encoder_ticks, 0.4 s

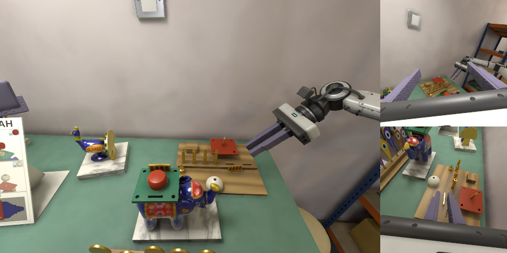R joints 95 75 -98 86 -41 73 -79, 478 -305 118, 11 74 -66, 99 -15 0, 20. L joints 35 34 21 139 -84 81 26, 379 143 380, 51 -86 -7, -78 -49 38, 128. Torso joints 216. Base. Camera 156 -22 464, 80 -21 -56, -25 -97 0
3125,2896,933,3023,1584,2881,1144,20,2451,2433,2286,3626,1093,2970,2339,128,216,0,0,2048

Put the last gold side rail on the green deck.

3115,2880,887,2984,1602,2862,1087,20,2455,2433,2285,3625,1093,2972,2340,128,215,0,0,2048
